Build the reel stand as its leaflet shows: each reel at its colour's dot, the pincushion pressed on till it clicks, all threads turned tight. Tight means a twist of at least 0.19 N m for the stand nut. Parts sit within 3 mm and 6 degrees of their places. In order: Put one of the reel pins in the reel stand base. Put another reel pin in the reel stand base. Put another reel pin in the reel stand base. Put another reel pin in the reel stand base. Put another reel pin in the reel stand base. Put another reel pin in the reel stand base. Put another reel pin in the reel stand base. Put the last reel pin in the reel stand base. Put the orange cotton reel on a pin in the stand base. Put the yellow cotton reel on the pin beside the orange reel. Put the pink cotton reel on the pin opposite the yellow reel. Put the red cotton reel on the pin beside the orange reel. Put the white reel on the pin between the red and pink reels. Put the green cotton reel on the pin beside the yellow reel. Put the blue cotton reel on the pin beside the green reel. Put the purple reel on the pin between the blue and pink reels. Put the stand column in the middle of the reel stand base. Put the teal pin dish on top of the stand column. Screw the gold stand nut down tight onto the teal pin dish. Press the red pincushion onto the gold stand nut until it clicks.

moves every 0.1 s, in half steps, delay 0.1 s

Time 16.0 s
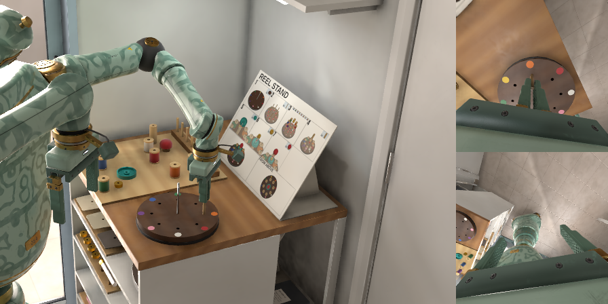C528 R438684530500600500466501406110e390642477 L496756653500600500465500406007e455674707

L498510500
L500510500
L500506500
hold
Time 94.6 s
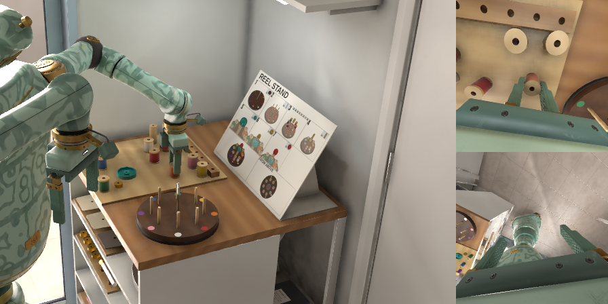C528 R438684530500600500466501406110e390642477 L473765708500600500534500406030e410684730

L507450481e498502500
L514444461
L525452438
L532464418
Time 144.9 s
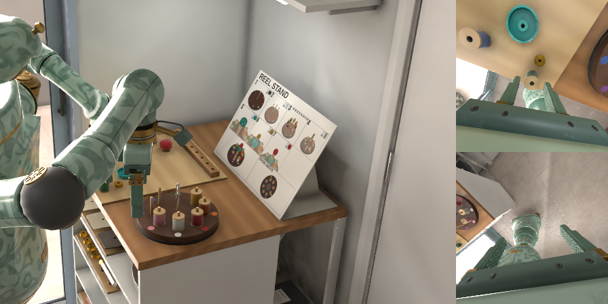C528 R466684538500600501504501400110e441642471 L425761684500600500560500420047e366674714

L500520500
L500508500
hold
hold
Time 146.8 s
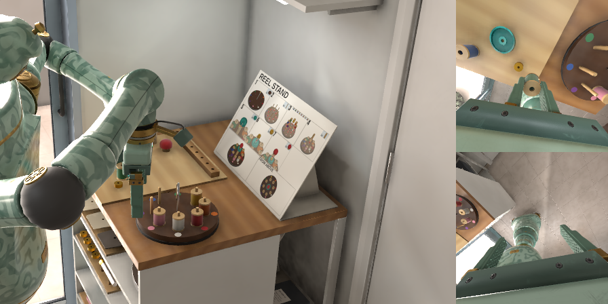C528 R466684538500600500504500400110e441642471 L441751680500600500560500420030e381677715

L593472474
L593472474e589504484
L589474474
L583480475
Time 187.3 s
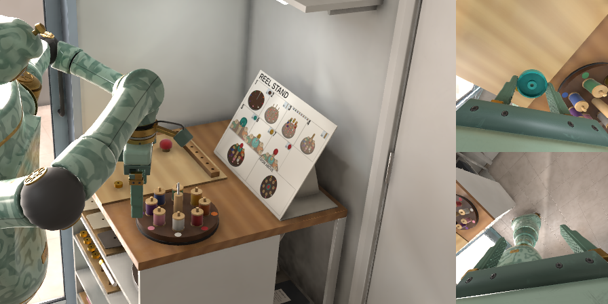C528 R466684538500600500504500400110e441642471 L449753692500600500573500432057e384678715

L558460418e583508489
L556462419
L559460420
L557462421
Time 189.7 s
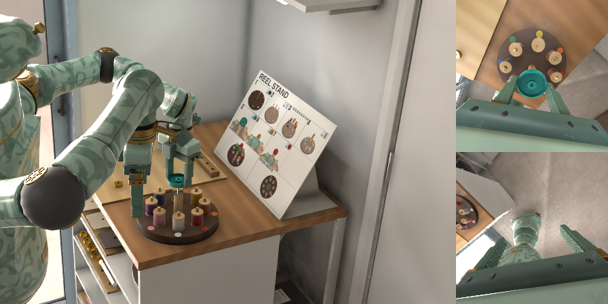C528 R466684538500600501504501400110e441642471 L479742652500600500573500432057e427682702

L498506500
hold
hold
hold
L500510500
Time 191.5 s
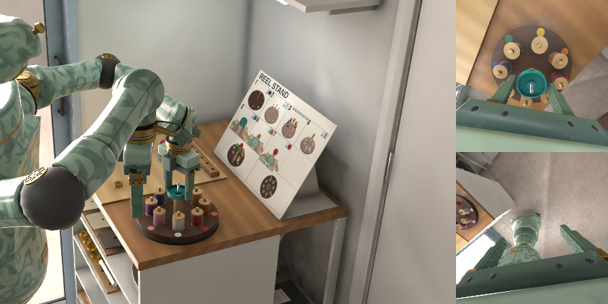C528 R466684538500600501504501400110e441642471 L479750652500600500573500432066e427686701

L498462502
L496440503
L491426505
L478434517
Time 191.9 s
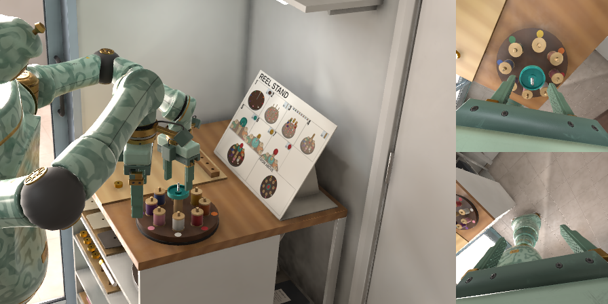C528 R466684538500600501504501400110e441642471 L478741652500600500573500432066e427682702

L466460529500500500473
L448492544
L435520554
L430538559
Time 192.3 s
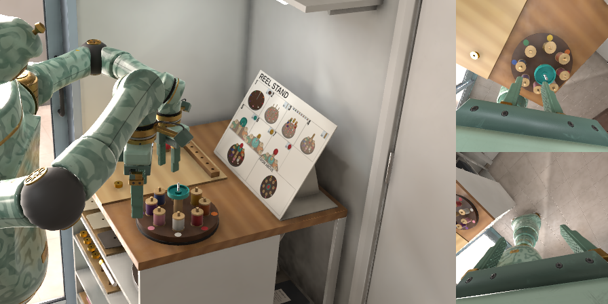C528 R466684538500600501504501400110e441642471 L470735660501600500573499432039e418678707

L428546561
L426550562
L426550562
L426548562
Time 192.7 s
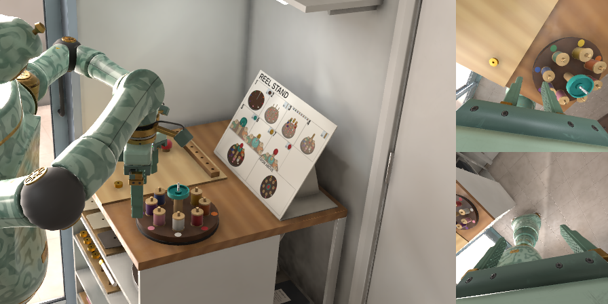C528 R466684538500600501504501400110e441642471 L455745672501600500573499432039e399680714

L426548562
L432548559
L439548552
L453544539
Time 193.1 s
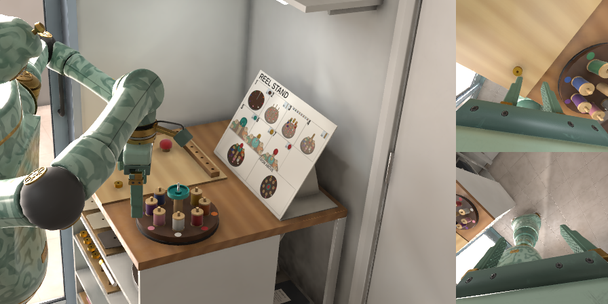C528 R466684538500600501504501400110e441642471 L440755685500600500573500432039e381677715

L471536525
L486522512
L496512503
hold
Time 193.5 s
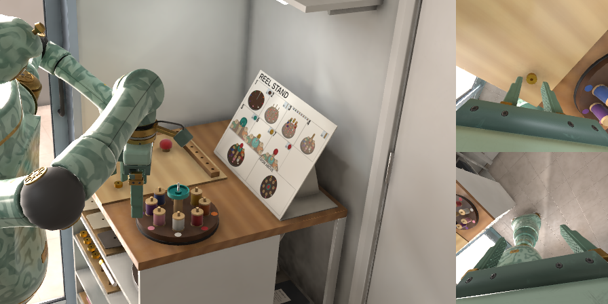C528 R466684538500600501504501400110e441642471 L434762689500600500573500432039e375675715

hold
hold
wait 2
L498514500
L498526500
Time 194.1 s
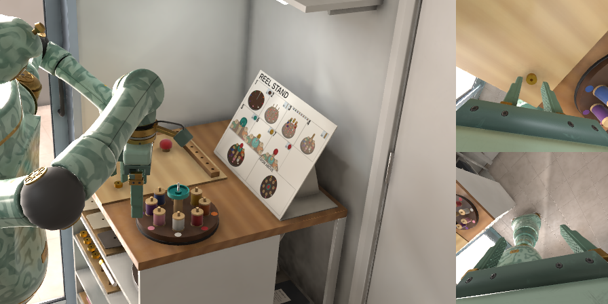C528 R466684538500600501504501400110e441642471 L434763689500600500573500432039e375675715

L498530500
L500526500
L498516500
hold
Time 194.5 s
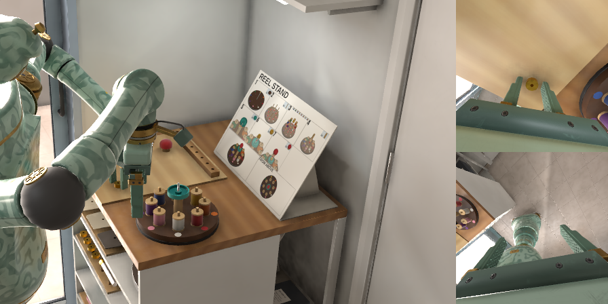C528 R466684538500600501504501400110e441642471 L434769689500600500573500432039e378676715

hold
L500498500500500500461
hold
hold
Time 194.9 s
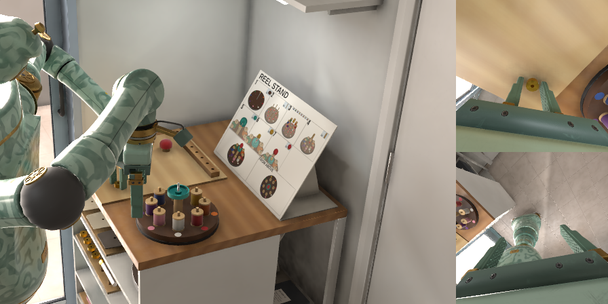C528 R466684538500600501504501400110e441642471 L434769689500600500573500432023e378677715

hold
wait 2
L500482498
L503464495
L516446485500498500500
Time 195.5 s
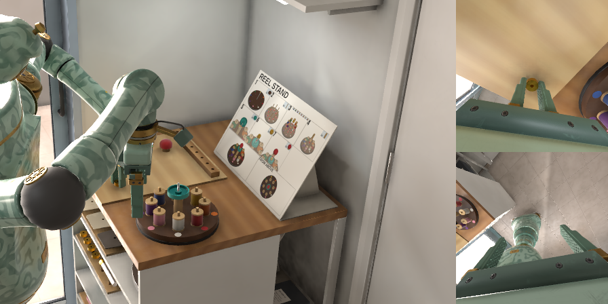C528 R466684538500600501504501400110e441642471 L434766689500600500573500432023e378676715

L532438473500494500500
L552442456500492500500
L568452441500490502500
L573456436500488502500
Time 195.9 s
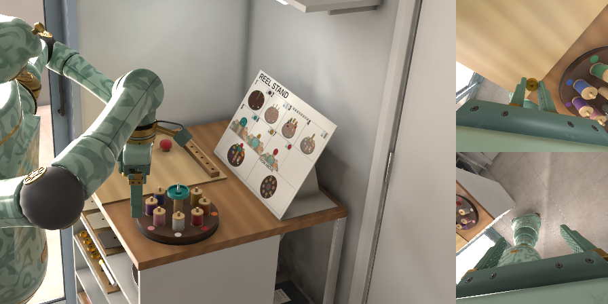C528 R466684538500600500504500400110e441642471 L444754681500600500577500436023e385678715

L575454436500488500500e590514492
L573454434500488498500
L573454436500490498500
L573456436498490500500
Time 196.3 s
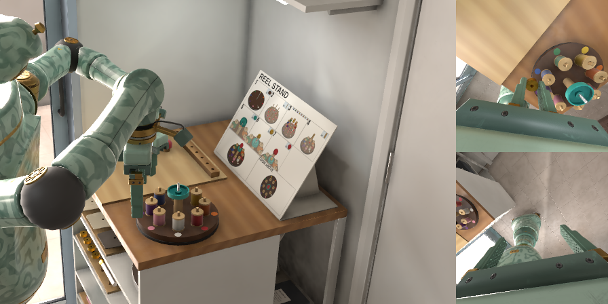C528 R466684538500600500504500400110e441642471 L458745669500600500582500442023e400680713

L571458437498488500500
L566464441500488498500
L557474449500488498500
L541494463500490498500
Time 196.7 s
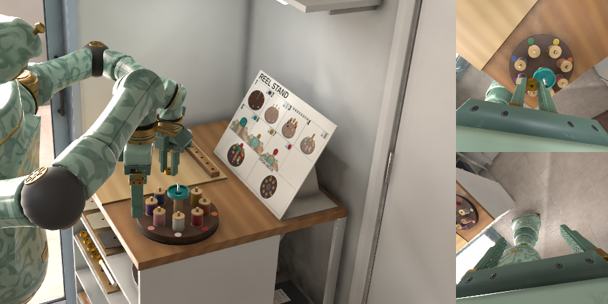C528 R466684538500600500504500400110e441642471 L474737656500600500586500449023e420679706

L527510476500494500500
L513512490
L502508498
hold
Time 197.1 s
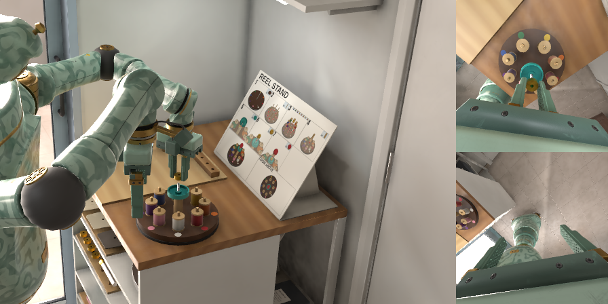C528 R466684538500600501504501400110e441642471 L479739652499600500588501453023e427680702

L498500500
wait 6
L500500500
L500502500
L500506500
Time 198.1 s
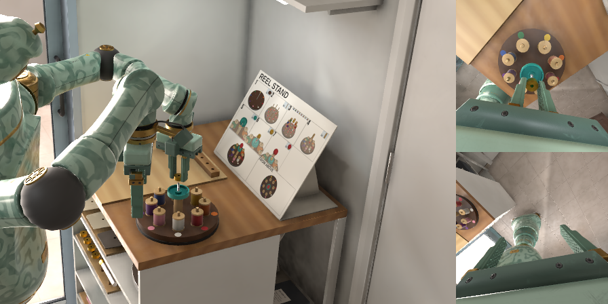C528 R466684538500600501504501400110e441642471 L479739652500600500588500453023e427680702

L498508502
L498508500
L498508500
L500510500
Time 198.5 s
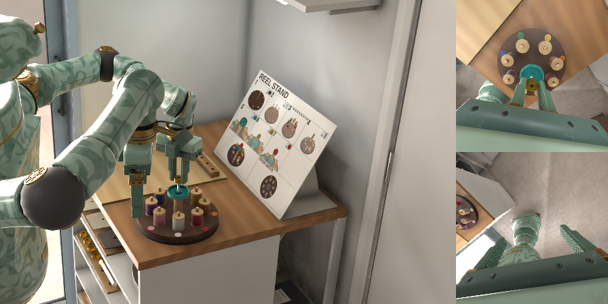C528 R466684538500600501504501400110e441642471 L479741652500600500588500453023e427681702

L500510500
L498510500
L498508500
L498508500
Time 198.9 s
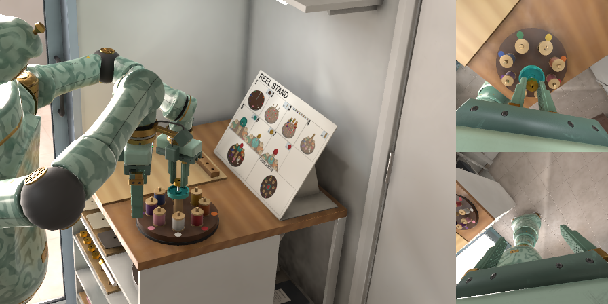C528 R466684538500600501504501400110e441642471 L479743652500600500588500453023e427682702

L500510498
L500510500
L500510500
L498508500
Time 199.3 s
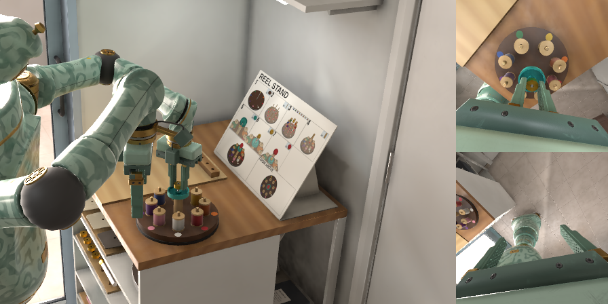C528 R466684538500600501504501400110e441642471 L479746652500600500588500453023e427683702

L498504500
hold
hold
L500500500500546500500
L500498500500590500500
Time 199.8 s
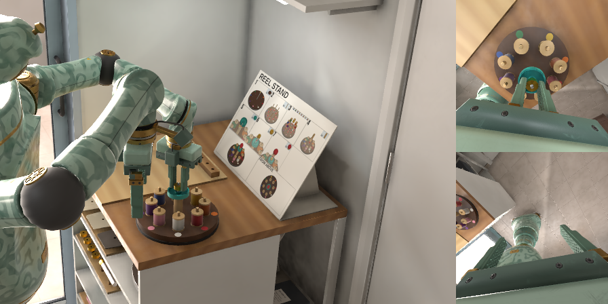C528 R466684538500600501504501400110e441642471 L479746652500600500587500450023e427683702

L500498500500610500500
L498498500500610500500
L498498500500610498500
L498498500500612500500
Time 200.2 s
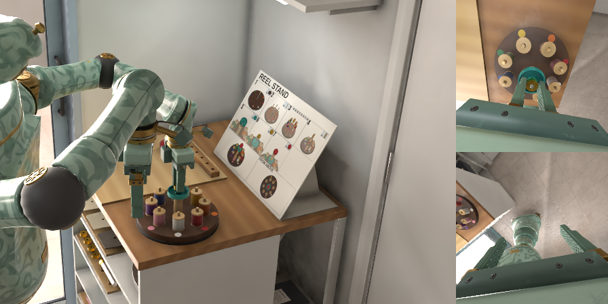C528 R466684538500600501504501400110e441642471 L479746652500600500525500403023e427686701

L498500500502612500500
L498500500502612500500
L498500500500610500500
L498500500500610500500
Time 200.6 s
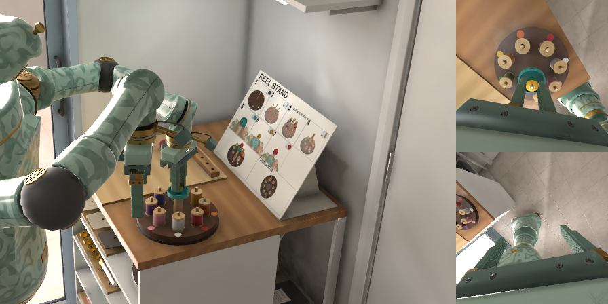C528 R466684538500600501504501400110e441642471 L479746652500600500446500416023e426688701

L498500500502610500500
L498500500502612500500
L500500500500612500500
L500500500500610500500
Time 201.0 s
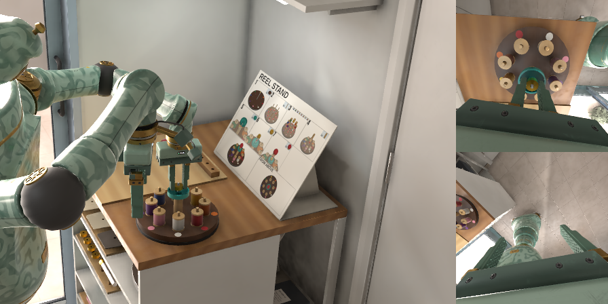C528 R466684538500600501504501400110e441642471 L479746652499600500402499483022e426691701

L498500498500610498500
L498500498500612498500
L498500498500612500500
L498500498500612500500
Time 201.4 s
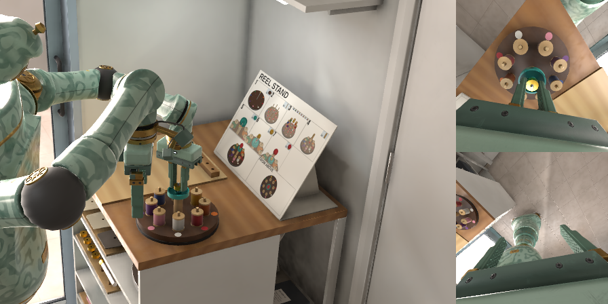C528 R466684538500600501504501400110e441642471 L479746652500600500419500559022e426694701

L498500498500612500500
L498500498500612500500
L498500498500612498500
L498500498500610498500
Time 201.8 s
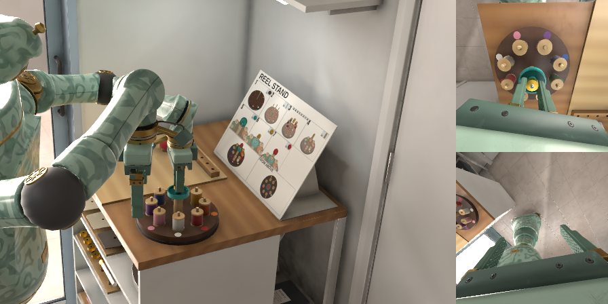C528 R466684538500600501504501400110e441642471 L479746652500600500488500599022e425697700

L498500498500612500500
L498500498500614500500
L498500498500612500500
L498500500500602500500
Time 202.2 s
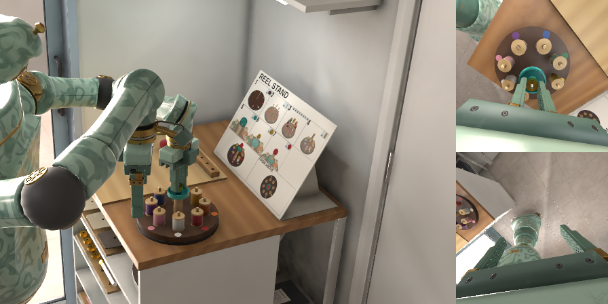C528 R466684538500600501504501400110e441642471 L479746652500600500572500570022e425701698

L498500500500568500500
hold
hold
hold
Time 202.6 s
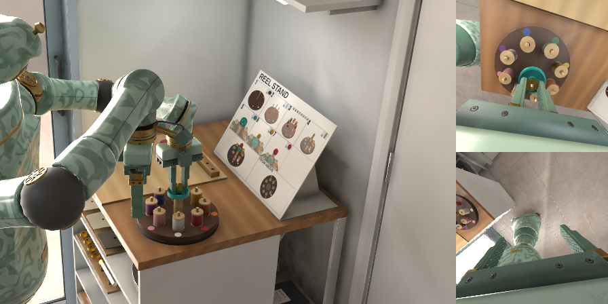C528 R466684538500600501504501400110e441642471 L479746652500600500589500545022e425703698

L498502500500500500510
hold
hold
hold
L500498500500476500500
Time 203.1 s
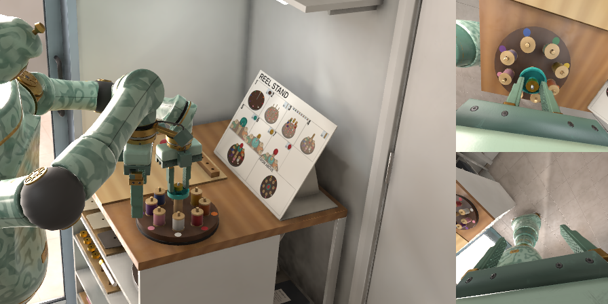C528 R466684538500600501504501400110e441642471 L479747652499600500589501545032e425703698

L500498500500434500500
L498498500500402500500
L498498498500392500500
L500498500500390500500
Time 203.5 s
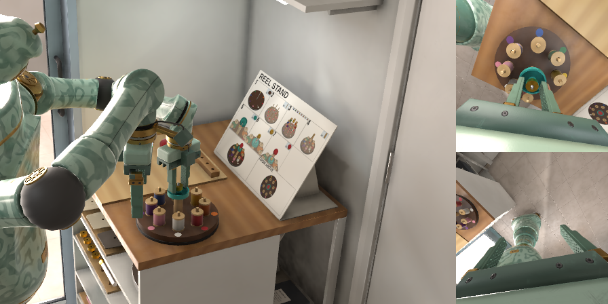C528 R466684538500600501504501400110e441642471 L479747652499600500563500577032e425700699

L500498500500390500500
L500498500500390500500
L498498500500392500500
L498498500500390500500
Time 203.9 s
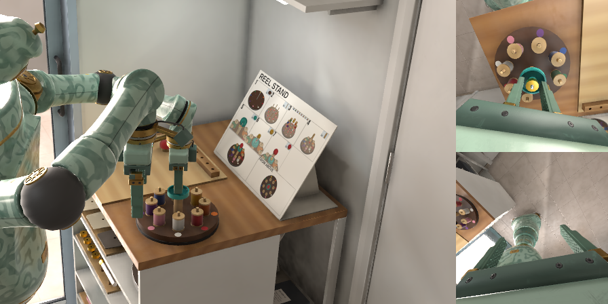C528 R466684538500600501504501400110e441642471 L479747652500600500478500598032e425696700

L500498500500390500500
L500498500498390500500
L500500500498390500500
L498500500500392500500
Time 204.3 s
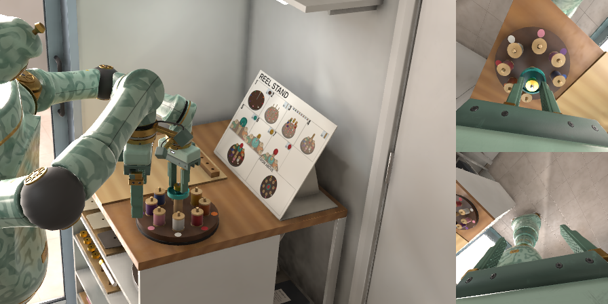C528 R466684538500600501504501400110e441642471 L479746652500600500420500560032e426693701

L500498500500392502500
L500498498500390500500
L500498500500390500500
L498498500498392500500
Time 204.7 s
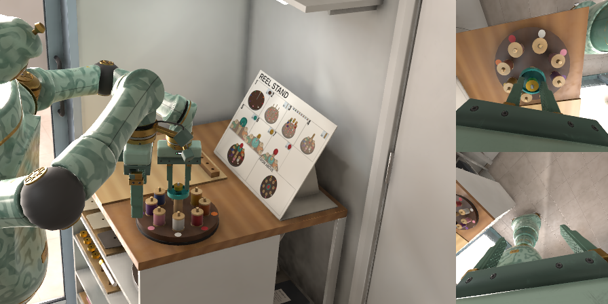C528 R466684538500600501504501400110e441642471 L479746652500600500401500484032e426690701

L498498500498392500500
L500498500500390500500
L500500500500390500500
L500498500498390500500
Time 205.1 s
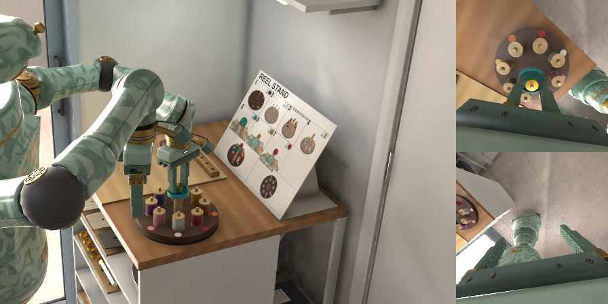C528 R466684538500600501504501400110e441642471 L479746652500600500443500418032e427687701

L498498500498390500500
L498498500500392500500
L500500500500392500500
L500498500498392500500
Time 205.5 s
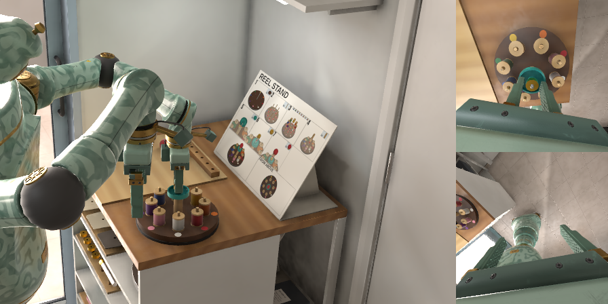C528 R466684538500600501504501400110e441642471 L479746652500600500520500402032e427685702

L500498500498390500500
L498498500500414500500
L498498500500456500500
hold
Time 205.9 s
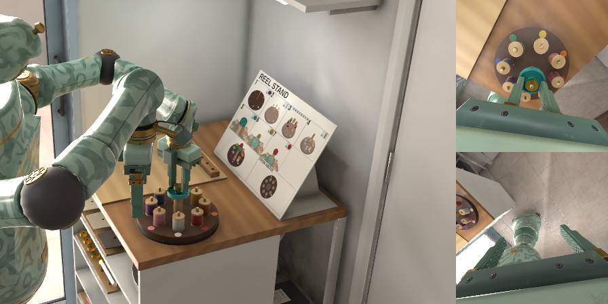C528 R466684538500600501504501400110e441642471 L479746652500600500581500441032e427682702

L500500500
hold
L500500498500502500468
hold
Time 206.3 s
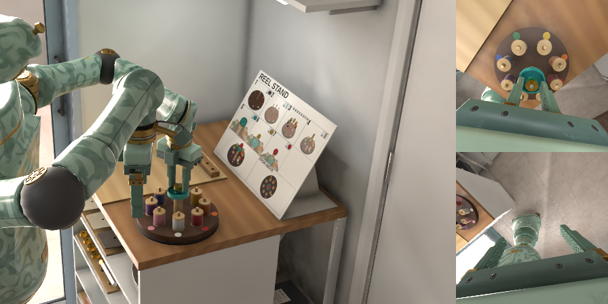C528 R466684538500600501504501400110e441642471 L479746652500600500584500446032e427682702

L498498500500500500500
hold
L500498500500524500500
L500498500500566500500
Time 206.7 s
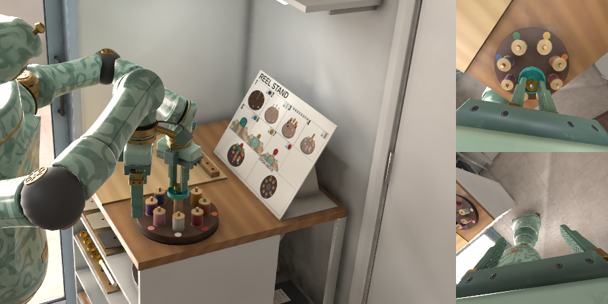C528 R466684538500600501504501400110e441642471 L479746652500600500583500444024e427682702

L500500500500598500500
L500500500500608500500
L500500500500610500500
L498500500500608500500
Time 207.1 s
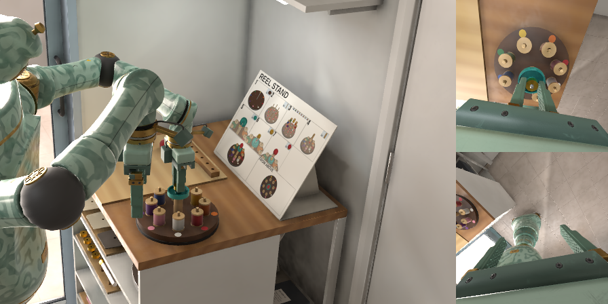C528 R466684538500600501504501400110e441642471 L479746652499600500527500404024e427684701

L498500500502610498500
L498500500502610498500
L498500500500608500500
L498500500502608500500
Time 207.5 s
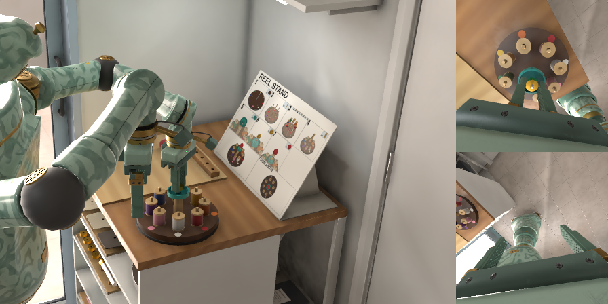C528 R466684538500600501504501400110e441642471 L479746652500600500450500414024e426687702

L498500500502610500500
L498500500502612500500
L498500500502610500500
L498500500502608500500
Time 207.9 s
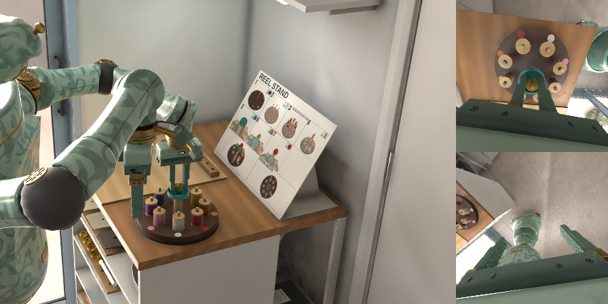C528 R466684538500600501504501400110e441642471 L479746652500600500403500477024e426690701

L500500500500608500500
L500500500500610500500
L498500500500608498500
L498500500500610498500
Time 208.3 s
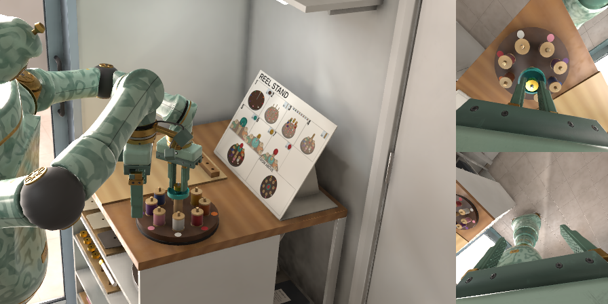C528 R466684538500600501504501400110e441642471 L479746652499600500416500554024e426693701

L498500500500608500500
L500500500500608500500
L500500500500610498500
L500500500500610498500
